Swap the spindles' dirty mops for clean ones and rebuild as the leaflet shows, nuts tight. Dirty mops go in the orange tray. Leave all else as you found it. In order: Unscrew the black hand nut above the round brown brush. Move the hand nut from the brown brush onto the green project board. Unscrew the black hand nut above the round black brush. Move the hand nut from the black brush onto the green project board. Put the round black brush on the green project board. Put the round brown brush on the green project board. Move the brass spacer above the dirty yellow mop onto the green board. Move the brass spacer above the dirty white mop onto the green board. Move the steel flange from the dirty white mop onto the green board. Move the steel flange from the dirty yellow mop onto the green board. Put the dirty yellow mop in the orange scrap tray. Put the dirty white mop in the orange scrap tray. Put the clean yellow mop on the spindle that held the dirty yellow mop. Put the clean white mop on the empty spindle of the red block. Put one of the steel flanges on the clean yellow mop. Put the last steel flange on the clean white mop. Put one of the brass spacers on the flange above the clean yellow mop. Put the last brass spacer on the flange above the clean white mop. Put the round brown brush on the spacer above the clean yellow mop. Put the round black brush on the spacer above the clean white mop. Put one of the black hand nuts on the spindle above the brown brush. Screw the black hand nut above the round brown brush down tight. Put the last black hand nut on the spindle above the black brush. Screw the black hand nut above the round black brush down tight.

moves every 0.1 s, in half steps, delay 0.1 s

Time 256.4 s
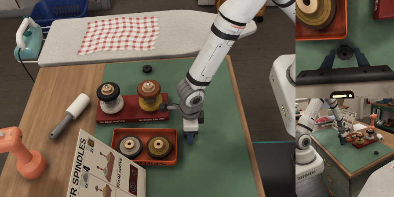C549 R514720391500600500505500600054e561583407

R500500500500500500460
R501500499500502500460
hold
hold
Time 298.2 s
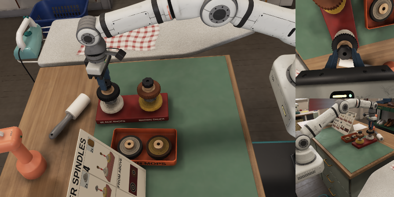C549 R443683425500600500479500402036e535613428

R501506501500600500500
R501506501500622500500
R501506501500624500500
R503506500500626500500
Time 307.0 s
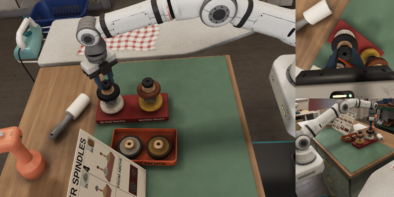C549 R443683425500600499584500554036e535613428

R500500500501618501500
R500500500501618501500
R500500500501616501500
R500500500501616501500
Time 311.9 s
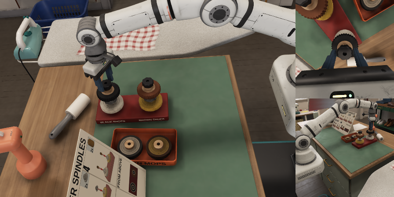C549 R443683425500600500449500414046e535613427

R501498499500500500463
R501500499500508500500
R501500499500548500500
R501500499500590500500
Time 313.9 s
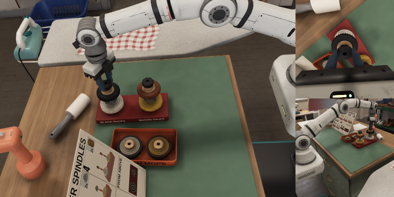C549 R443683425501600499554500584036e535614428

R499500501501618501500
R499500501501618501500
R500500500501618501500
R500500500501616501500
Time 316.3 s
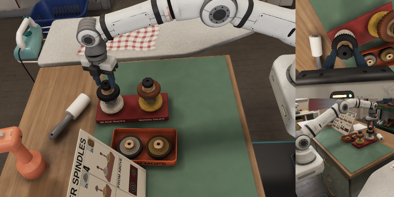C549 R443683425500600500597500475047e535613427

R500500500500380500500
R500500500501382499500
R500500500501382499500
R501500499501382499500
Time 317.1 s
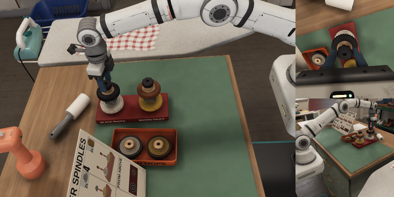C549 R443683425500600500511500599047e535613427

R499500499501380499500
R500498500500380500500
R501500499499382499500
R503498500501382499500
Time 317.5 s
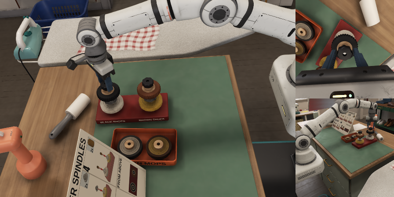C549 R443684425500600500431500573047e535613427

R500500500501382499500
R500498500500382500500
R500500500500390500500
R501500501500428500500
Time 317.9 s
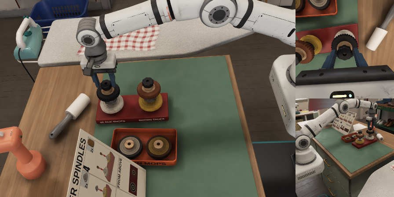C549 R443684425500600500400500497047e535613427

hold
R500500500500496500500
R500498500
R500498500500500500460
R501498499500500500460
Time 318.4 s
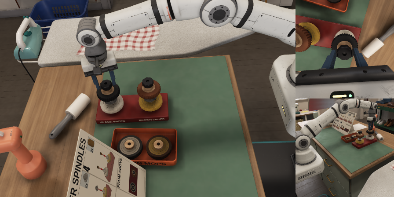C549 R443684425500600500403500475047e535613427

R500500500500500500460
R500500500500500500460
hold
hold
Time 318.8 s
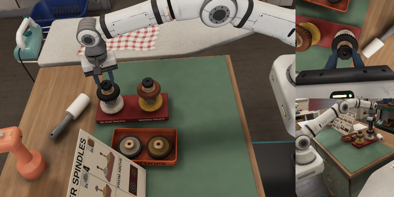C549 R443683425500600500403500475036e535613427

R500500500500508500500
R500500500500548500500
R500500500500592500500
R500500500500614500500
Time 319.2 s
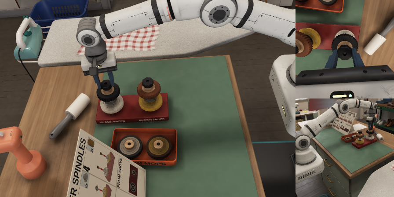C549 R443684425500600500400500498036e535613427

R500500500500618503500
R500500500500618503500
R500500500500618503500
R500500500500618503500
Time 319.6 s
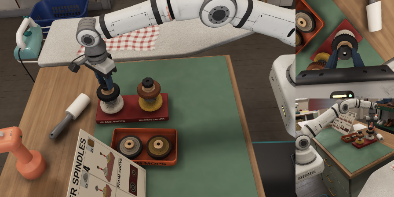C549 R443684425501600500432501573036e535613427

R500500500501620501500
R500500500501620501500
R500500500501618501500
R500500500501618501500
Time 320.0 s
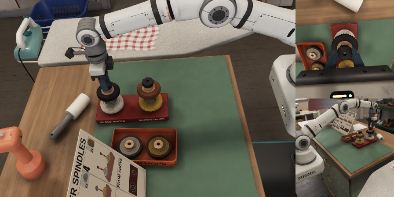C549 R443684425501600499511500599036e535614427

R500500500501618501500
R500500500501620501500
R500500500501620501500
R500500500501618501500
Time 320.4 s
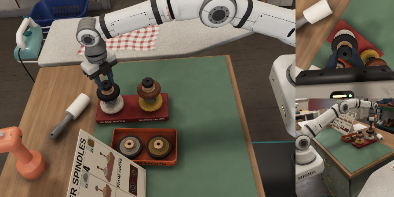C549 R443684425501600499583500556036e535614428

R500500500501618501500
R500500500501618501500
R500500500501618501500
R500500500501618501500
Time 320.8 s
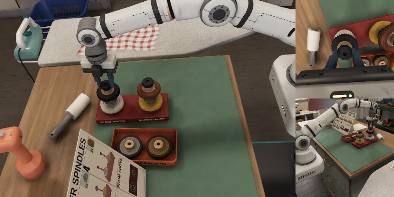C549 R443684425500600499597500475036e535613428

R500500500501620501500
R500500500501620501500
R500500500501612501500
R500500500500570500500
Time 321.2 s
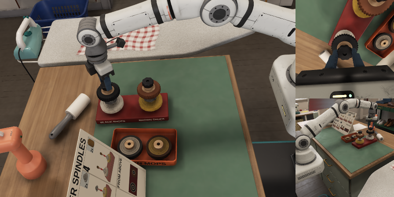C549 R443684425500600499544499410036e535613428

R500500500501528499500
hold
hold
R500500500500498500511
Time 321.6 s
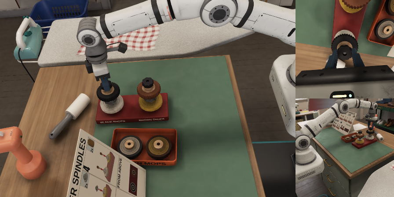C549 R443684425500600499524499403036e535613428

hold
hold
hold
R500498500501492499500
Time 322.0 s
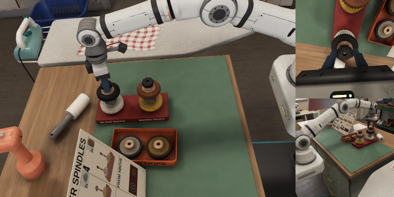C549 R443684425500600499525499403047e535613428

R500498500501454499500
R500500500500410500500
R500500500500386500500
R503498500500382500500
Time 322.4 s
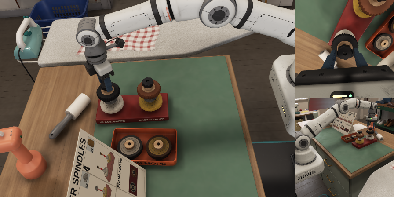C549 R443684425500600500563500422047e535614427

R501500499500382500500
R500498500500382500500
R500500500500380500500
R500500500501380499500
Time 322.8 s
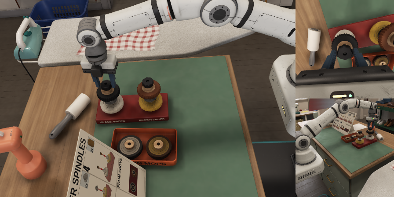C549 R443684425500600500600500496047e535613427

R500500500501382499500
R500498500500382500500
R501500501500382500500
R501498501501382499500
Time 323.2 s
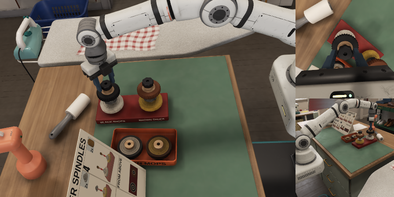C549 R443684425500600500568500573047e535613427

R500500500501382499500
R500500500501382499500
R503500500500382500500
R501498499500380500500
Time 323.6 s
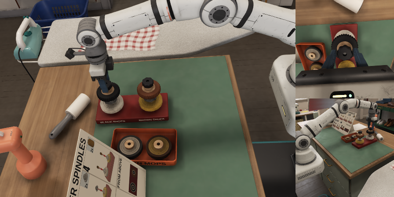C549 R443684425500600500500500600047e535613427

R500498500501380499500
R500500500501382499500
R500500500501382499500
R500498500500382500500
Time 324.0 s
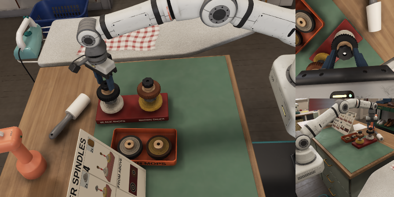C549 R443684425500600500418500557047e535613427

R500500500500382500500
R500500500501390499500
R500500500501428499500
R501498499500472500500
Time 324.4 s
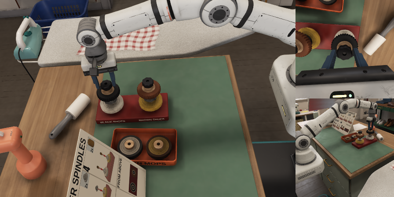C549 R443684425500600500402500481047e535613427

hold
R501498501
R500500500500500500460
R500500500500500500460
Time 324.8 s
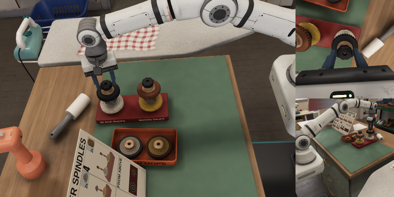C549 R443684425500600500403500475047e535613427

R500500500500500500460
R500500500500500500460
R500500500
hold
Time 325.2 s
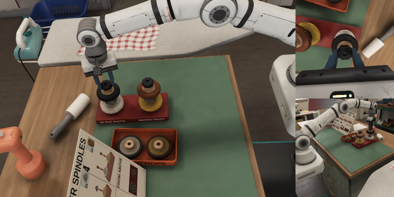C549 R443684425500600500403500475036e535613427

R500500500500508500500
R500500500500550500500
R500500500499594501500
R500500500499616501500
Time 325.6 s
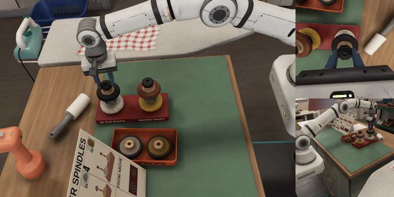C549 R443684425500600500400500499036e535613427

R500500500499620501500
R500500500499620501500
R500500500500622503500
R500500500500622503500
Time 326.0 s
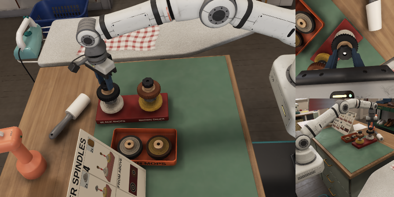C549 R443684425501600500434501575036e535614427

R500500500500622503500
R500500500500622503500
R500500500500622503500
R500500500501620501500
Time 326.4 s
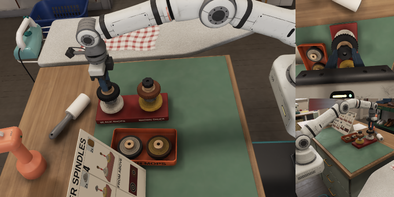C549 R443684425501600499516501599036e535614428

R500500500501620501500
R500500500503622503500
R500500500501622501500
R500500500501622501500
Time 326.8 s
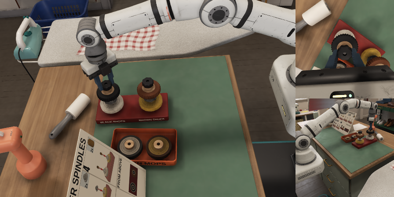C549 R443684425501600499586500551036e535614428

R500500500501622501500
R500500500501622501500
R500500500501618501500
R500500500501604501500
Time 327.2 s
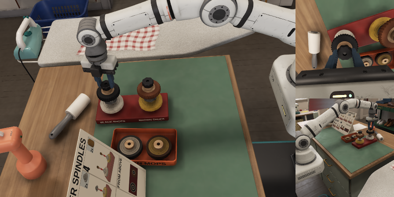C549 R443684425500600499594499467036e535613428

R499500499503586500500
R499500499501568501500
R499500499501554501500
R499500499501536501500
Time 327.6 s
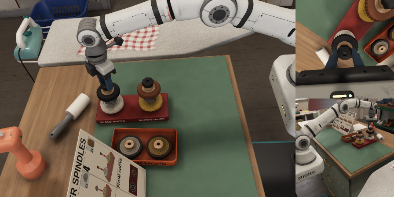C549 R443684425500600500563500422036e535613427

hold
hold
hold
R500498500500508500540
R500498500500506500540
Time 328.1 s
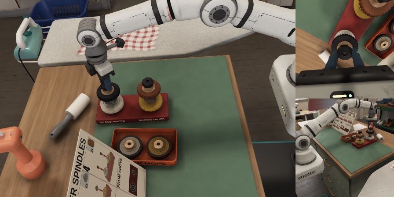C549 R443684425500600500556500417036e535613427

R500498500500506500540
R500500500500504500534
hold
hold
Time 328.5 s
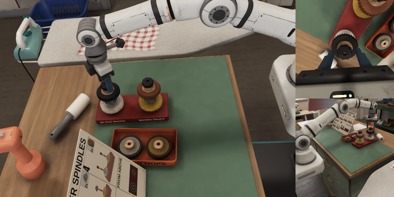C549 R443684425500600500554500416064e535613427

hold
hold
R501486501
R501466501
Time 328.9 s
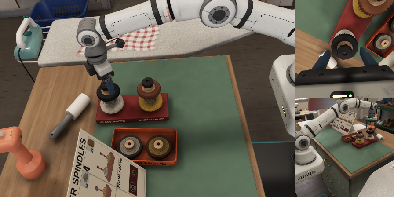C549 R443684425500600500553500415080e535614427

R511448501
R530444500
R554448500
R579456501
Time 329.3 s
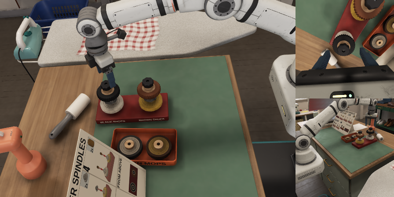C549 R447674425500600500553500415080e538608427

R596462502
R602462503
R600462504
R599464502
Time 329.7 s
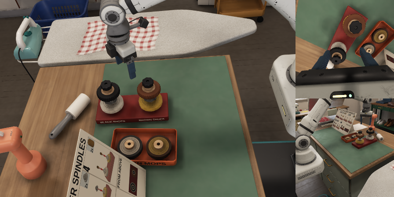C549 R466666426500600500553500415080e554586428

R599464502
R596464502
R583470503
R559478503
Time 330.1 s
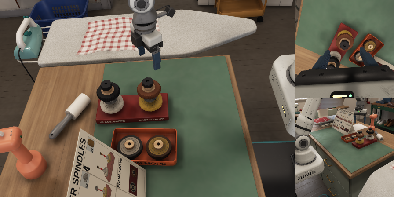C549 R487659426500600500553500415080e573571428

R533488500
R513494499
hold
R500500500
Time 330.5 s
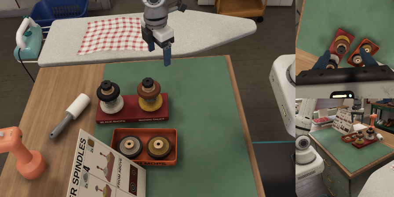C549 R493656426500600500553500415080e581567428

hold
hold
hold
hold
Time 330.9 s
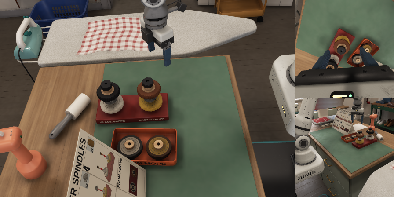C549 R493657426500600500553500415080e580567428

hold
hold
hold
hold
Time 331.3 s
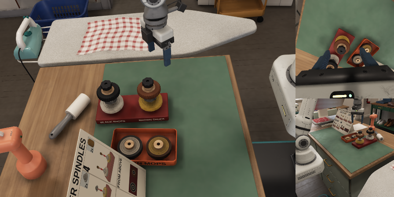C549 R493657426500600500553500415080e580567428

done
